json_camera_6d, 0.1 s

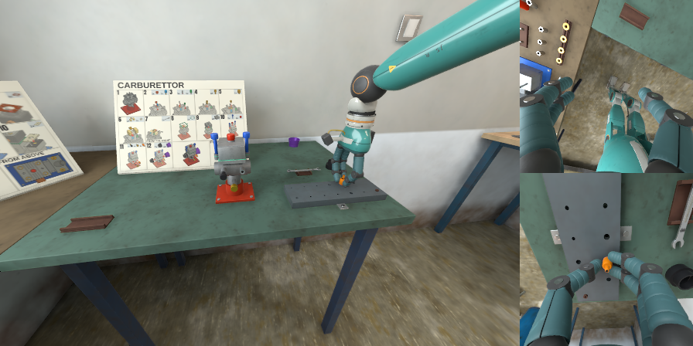R 234 16 484, 0 87 49, -14 -48 87, 7, tips 0 -14 146, 12 10 147, -12 10 146. L -375 -4 135, 1 87 49, 87 -24 42, 95, tips 0 56 146, 12 -55 147, -12 -56 147. Base. Head -9 29. Camera 283, 0 -88 -48
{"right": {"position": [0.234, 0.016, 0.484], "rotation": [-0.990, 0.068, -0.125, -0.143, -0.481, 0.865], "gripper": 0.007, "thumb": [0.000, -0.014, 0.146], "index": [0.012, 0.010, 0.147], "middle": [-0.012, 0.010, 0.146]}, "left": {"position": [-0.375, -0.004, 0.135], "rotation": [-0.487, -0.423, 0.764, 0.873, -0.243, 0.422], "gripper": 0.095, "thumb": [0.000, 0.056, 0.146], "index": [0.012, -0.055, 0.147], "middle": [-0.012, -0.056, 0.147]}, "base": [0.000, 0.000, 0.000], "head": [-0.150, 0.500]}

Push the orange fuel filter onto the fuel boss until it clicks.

{"right": {"position": [0.234, 0.016, 0.484], "rotation": [-0.990, 0.068, -0.125, -0.143, -0.480, 0.865], "gripper": 0.000, "thumb": [0.000, -0.003, 0.142], "index": [0.012, 0.008, 0.145], "middle": [-0.012, 0.002, 0.144]}, "left": {"position": [-0.375, -0.004, 0.135], "rotation": [-0.487, -0.423, 0.764, 0.873, -0.243, 0.422], "gripper": 0.095, "thumb": [0.000, 0.056, 0.146], "index": [0.012, -0.055, 0.147], "middle": [-0.012, -0.056, 0.147]}, "base": [0.000, 0.000, 0.000], "head": [-0.147, 0.499]}
